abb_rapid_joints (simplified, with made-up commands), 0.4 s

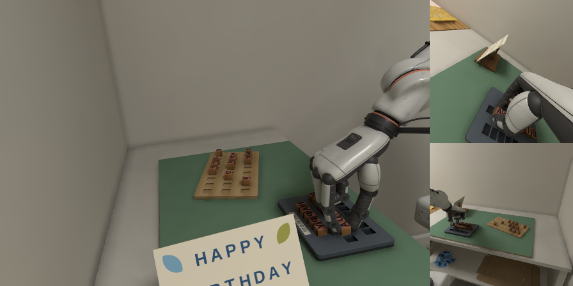R joints -1 -14 137 -19 23 15, 522 16 50, 3 3 -100, 99 -15 3, 7, tips 22 44 176, 23 80 178, 9 65 89, -15 61 79, -31 59 72. Torso joints 410. Base. Camera 890 456 431, -25 -91 -34, -95 30 -9
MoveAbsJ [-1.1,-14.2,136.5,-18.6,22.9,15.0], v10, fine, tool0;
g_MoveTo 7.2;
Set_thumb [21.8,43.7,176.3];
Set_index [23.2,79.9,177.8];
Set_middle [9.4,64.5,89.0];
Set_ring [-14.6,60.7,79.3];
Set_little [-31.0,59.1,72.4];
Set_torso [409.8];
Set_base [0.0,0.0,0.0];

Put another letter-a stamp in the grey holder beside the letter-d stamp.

MoveAbsJ [-1.3,-14.3,136.6,-19.2,23.0,15.6], v10, fine, tool0;
g_MoveTo 7.8;
Set_thumb [21.9,42.5,176.3];
Set_index [23.2,81.2,178.0];
Set_middle [9.3,64.0,89.1];
Set_ring [-14.2,60.6,79.3];
Set_little [-30.3,58.9,72.9];
Set_base [-0.1,-0.1,0.0];
